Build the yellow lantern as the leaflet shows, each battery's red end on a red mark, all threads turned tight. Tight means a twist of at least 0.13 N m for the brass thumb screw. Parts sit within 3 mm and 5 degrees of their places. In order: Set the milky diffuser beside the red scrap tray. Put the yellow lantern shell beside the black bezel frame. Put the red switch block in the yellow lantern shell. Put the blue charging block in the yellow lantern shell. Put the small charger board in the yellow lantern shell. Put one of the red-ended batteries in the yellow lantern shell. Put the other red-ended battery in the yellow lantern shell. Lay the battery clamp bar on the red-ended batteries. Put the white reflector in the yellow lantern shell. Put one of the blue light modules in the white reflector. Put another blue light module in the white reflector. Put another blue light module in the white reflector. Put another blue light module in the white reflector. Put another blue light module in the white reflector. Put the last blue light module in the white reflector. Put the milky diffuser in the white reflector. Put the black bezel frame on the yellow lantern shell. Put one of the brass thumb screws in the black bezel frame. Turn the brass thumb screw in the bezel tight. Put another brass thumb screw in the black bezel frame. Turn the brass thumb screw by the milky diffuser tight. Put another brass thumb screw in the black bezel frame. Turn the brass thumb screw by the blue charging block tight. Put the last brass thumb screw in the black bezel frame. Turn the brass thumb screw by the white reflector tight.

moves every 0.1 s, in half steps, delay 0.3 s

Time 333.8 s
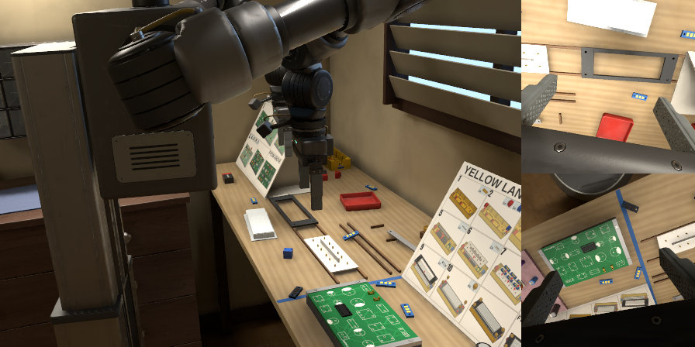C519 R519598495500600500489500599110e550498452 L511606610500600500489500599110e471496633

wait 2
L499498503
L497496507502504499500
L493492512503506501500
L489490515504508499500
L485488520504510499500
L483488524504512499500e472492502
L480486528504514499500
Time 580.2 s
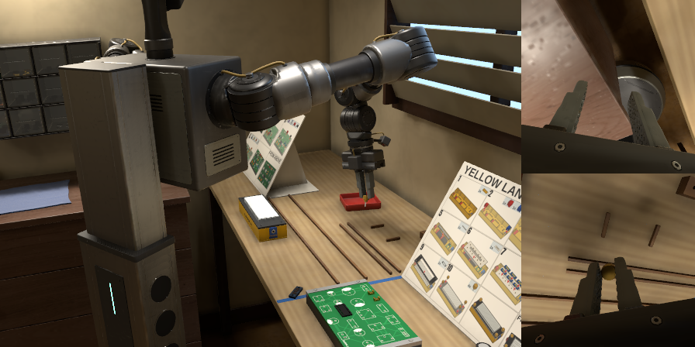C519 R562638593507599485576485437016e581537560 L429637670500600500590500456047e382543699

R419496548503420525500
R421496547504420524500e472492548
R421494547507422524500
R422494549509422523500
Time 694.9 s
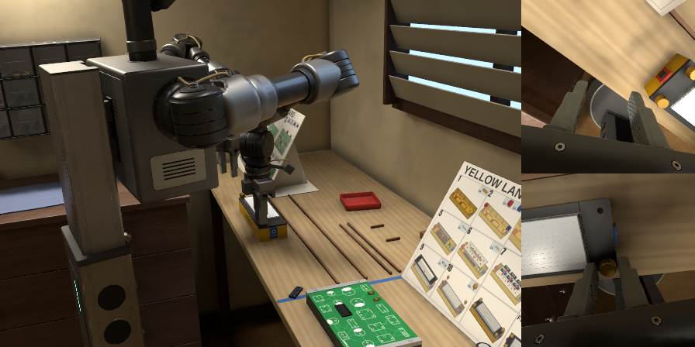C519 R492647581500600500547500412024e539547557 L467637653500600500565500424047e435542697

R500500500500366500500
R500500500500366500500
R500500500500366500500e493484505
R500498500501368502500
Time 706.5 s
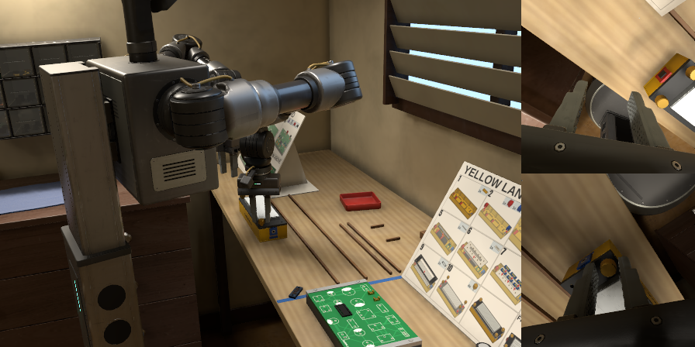C519 R492647581500600500401500513024e541553555 L467637653500600500565500424047e435542697

R500500500500410500500
R500500500500376500500e495482506
R500498500502368499500
R500498500502368499500
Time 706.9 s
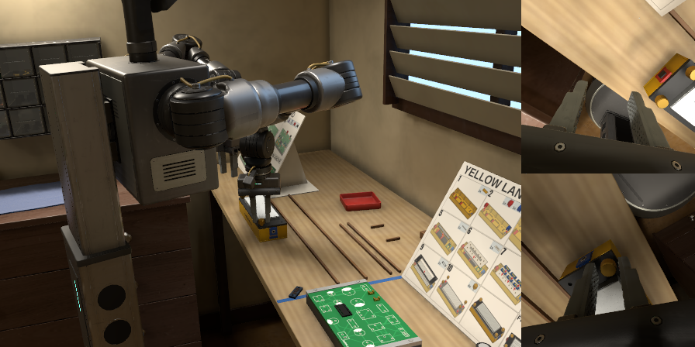C519 R492647581500600500401500488024e541552555 L467637653500600500565500424047e435542697

R499500498500368500500
R500500500500368500500
R500500500500366500500e492484506
R500500500502366499500
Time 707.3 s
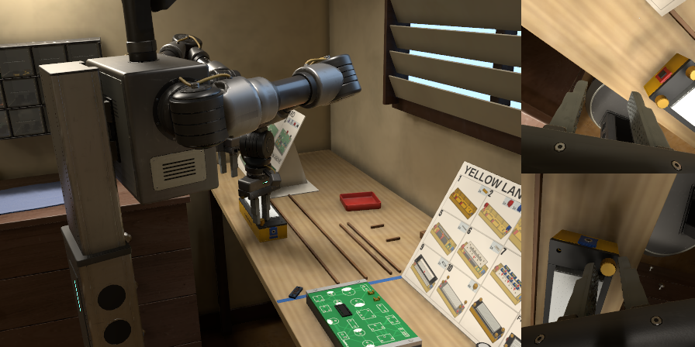C519 R492647581500600500443500418024e540549556 L467637653500600500565500424047e435542697

R499500498502366499500
R500496500500366500500e492482506
R500498500500368500500
R500500500500368500500
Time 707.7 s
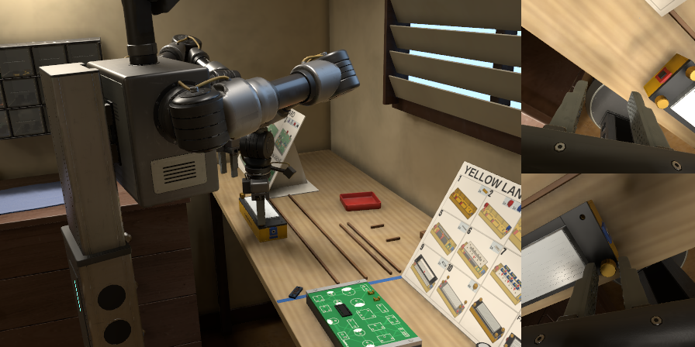C519 R492647581500600500515500401024e539547557 L467637653500600500565500424047e435543697

R502500499500366500500e490484507
R502500499500366500500
R500500500500366500500
R499500498500366500500
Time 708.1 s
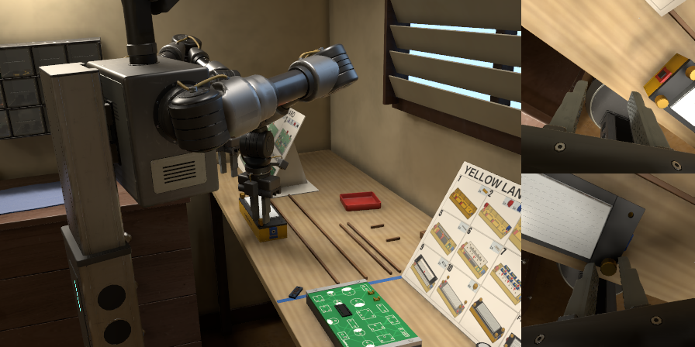C519 R492647581500600500590500457024e537544558 L467637653500600500565500424047e435543697

R500498500502366499500e490482507
R500498500500366500500
R500500500500366500500e502500499
R500500500500366500500
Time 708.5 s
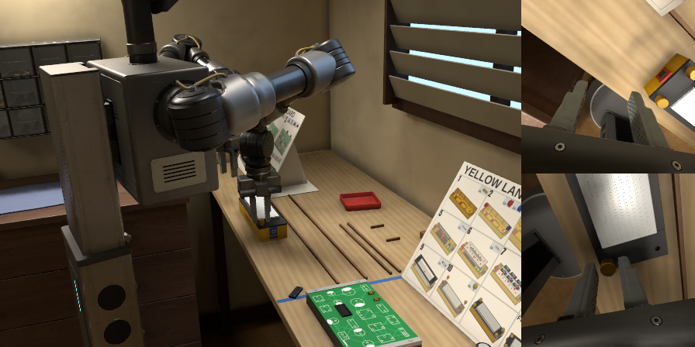C519 R492647581500600500592500540024e536541559 L467637653500600500565500424047e435543697

R500500500501366502500
R500500500500366500500
R499500498500366500500
R499500498500366500500
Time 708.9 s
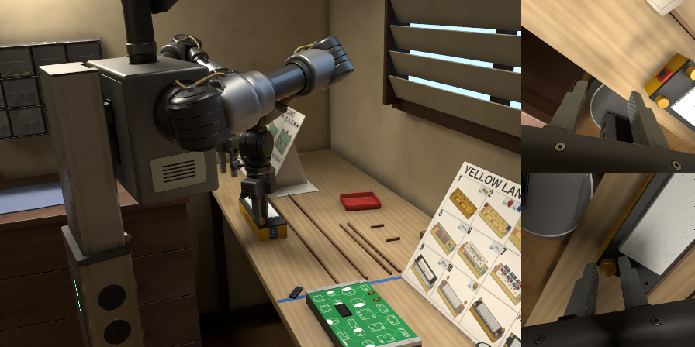C519 R492647581500600500529500596024e536540559 L467637653500600500565500424047e435543697

R500500500500372500476
R502500499500410500500
R500500500500456500500
hold
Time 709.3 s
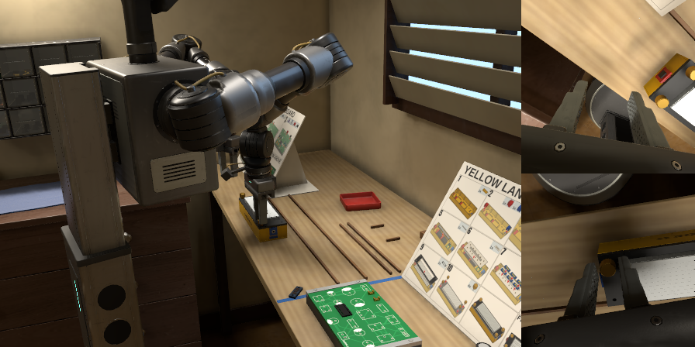C519 R492647581500600500447500585019e535538560 L467637653500600500565500424047e435543697

R500500500500504500500
R500500500500544500500
R500500500500590500500e503506498
R500500500500622500500
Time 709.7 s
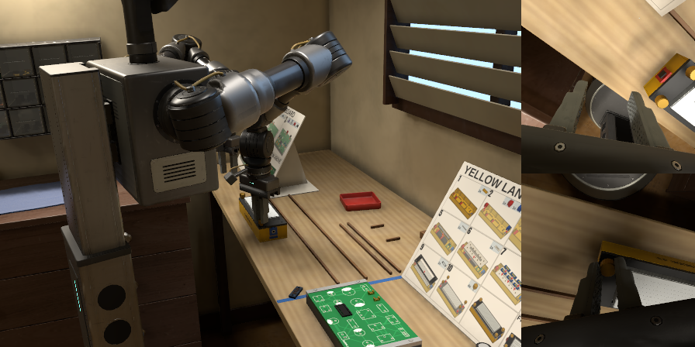C519 R492647581500600500432500573016e534538560 L467637653500600500565500424047e435543697

R500500500500632500500
R500500500500632500500
R500500500500634500500
R500500500500634500500e507514495
